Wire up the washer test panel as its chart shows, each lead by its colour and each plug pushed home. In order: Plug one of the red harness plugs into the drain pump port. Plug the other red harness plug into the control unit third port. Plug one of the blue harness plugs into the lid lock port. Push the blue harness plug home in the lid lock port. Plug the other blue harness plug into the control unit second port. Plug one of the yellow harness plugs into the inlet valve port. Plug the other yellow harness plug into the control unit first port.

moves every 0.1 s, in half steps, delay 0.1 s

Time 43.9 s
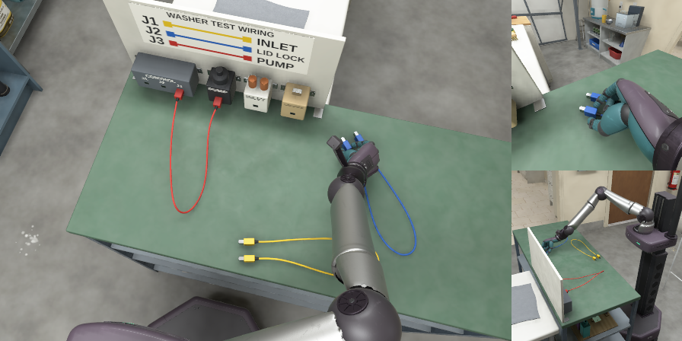C569 R559742356479582554590494543011t514528624i515565626m506543574r490540566l479539559e533646248

hold
hold
Rt500505500i500494500
hold
Rt500505500i500493500
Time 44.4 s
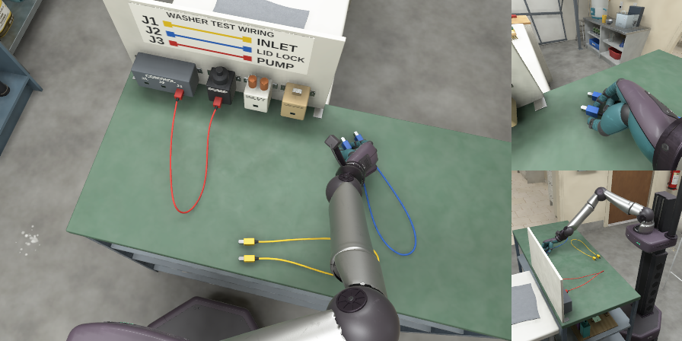C569 R558743357480582554590494543010t515529624i515564626m506543574r490540566l479539559e533647249

Rt500505500i501493500
Rt500503499i501495498
Rt501507498i502491497m500500498r500501498l500500499
Rt501508497i502491496m500500497r500500497l500500497
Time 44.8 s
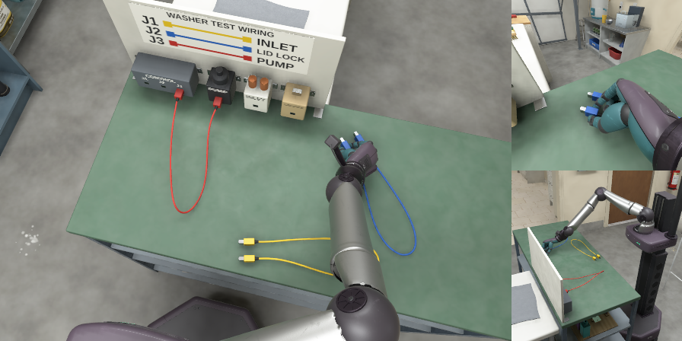C569 R558743357480582554590494543004t515533625i516559627m506543574r490540566l479539559e533647249

Rt500506498i500495498m500500497r500500497
Rm500500497r500500497l501500497
Rm500500497r500500497
Rm500500497r500501498l500501498
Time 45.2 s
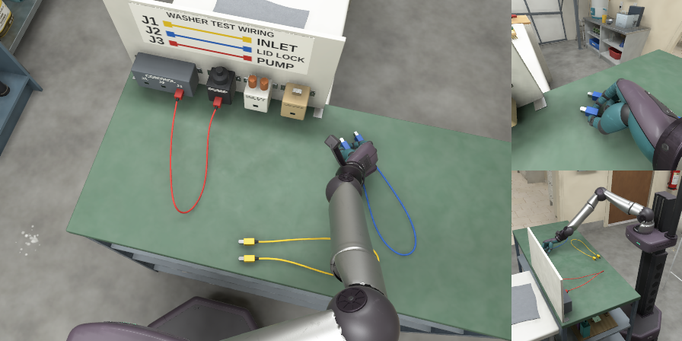C569 R558743357480582554590494543004t515533624i516559626m506544571r490540562l479539556e533647249

hold
hold
R500482500t501509497i501491497m500500498r500501498l500501499
R500464500t501511497i502489497m500500497l500501498
R497438499r500501497
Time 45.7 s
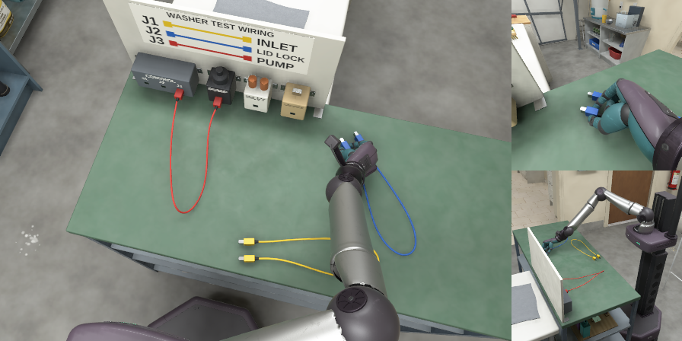C569 R558743357480582554590494543004t515533624i516559626m506544568r490541560l478540554e533647249

R495420498i502489496m500500497l500501498
R497396499m500501498r499501498
R497378499
R498364501
